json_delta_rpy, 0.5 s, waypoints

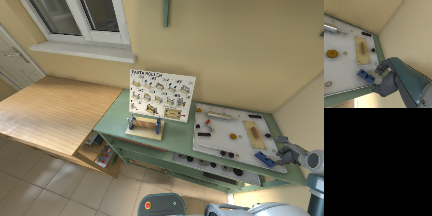R 247 -546 103, 0 0 -100, 60 -80 -1, 32, tips 15 23 124, 23 70 125, 6 71 125, -10 40 66, -22 39 59. Base. Head -3 48. Camera 128 -10 620, 66 -4 -75, -6 -100 0

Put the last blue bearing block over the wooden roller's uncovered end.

{"arm": {"position": {"x": -6.8, "y": -8.4, "z": -3.7}, "rotation": {"roll": 0.0, "pitch": 0.3, "yaw": -1.7}, "thumb": {"thumb_x": 0.1, "thumb_y": 0.2, "thumb_z": 0.0}, "index": {"index_x": 0.0, "index_y": 0.1, "index_z": 0.0}, "middle": {"middle_x": 0.0, "middle_y": 0.1, "middle_z": 0.0}, "ring": {"ring_x": 0.0, "ring_y": 0.1, "ring_z": -0.7}, "little": {"little_x": 1.0, "little_y": -0.2, "little_z": -0.3}}}
